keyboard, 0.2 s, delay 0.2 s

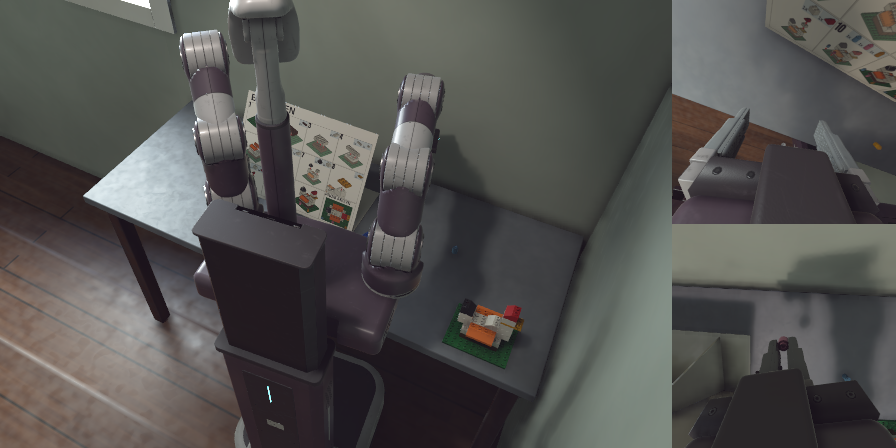R 235 1091 1199, 6 98 21, 97 -1 -24, 14. L -291 1081 1118, 0 100 -1, 97 -1 -23, 94. Base. Camera 1252, 0 75 66, 100 0 0

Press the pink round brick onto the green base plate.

R> x14 B -17 9 -6.4
